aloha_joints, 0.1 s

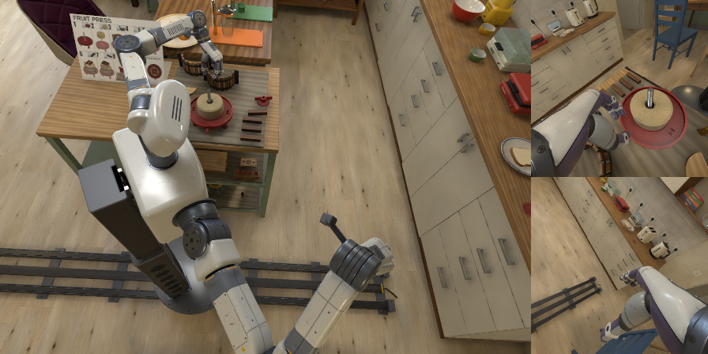R joints -45 86 94 114 94 -101 20, 375 -459 1286, 0 0 -100, 100 0 0, 96, tips 15 -12 123, 21 106 124, 4 106 125, -13 107 122, -28 104 102. L joints 80 87 -81 71 127 -91 -61, 402 555 1053, -30 -15 -94, -63 78 8, 30, tips 15 -25 125, 24 -69 125, 6 -70 125, -10 -40 66, -22 -39 60. Torso joints 752. Base. Camera 20 -504 2023, 31 42 -86, 87 -48 8
[1.395, 1.524, -1.422, 1.235, 2.214, -1.586, -1.062, 0.31, 0.015, -0.025, 0.125, 0.024, -0.069, 0.125, 0.006, -0.070, 0.125, -0.010, -0.040, 0.066, -0.022, -0.039, 0.060, -0.788, 1.503, 1.635, 1.991, 1.645, -1.758, 0.357, 1.00, 0.015, -0.012, 0.123, 0.021, 0.106, 0.124, 0.004, 0.106, 0.125, -0.013, 0.107, 0.122, -0.028, 0.104, 0.102, 0.752, 0.000, 0.000, 0.000]

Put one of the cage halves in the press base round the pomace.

[1.398, 1.348, -1.400, 1.005, 2.073, -1.745, -1.465, 0.22, 0.015, -0.030, 0.123, 0.023, -0.066, 0.125, 0.006, -0.068, 0.125, -0.010, -0.040, 0.065, -0.021, -0.039, 0.059, -0.788, 1.502, 1.635, 1.991, 1.646, -1.757, 0.357, 1.00, 0.015, -0.012, 0.123, 0.021, 0.106, 0.124, 0.004, 0.106, 0.125, -0.013, 0.107, 0.122, -0.028, 0.104, 0.102, 0.752, 0.000, 0.000, 0.000]
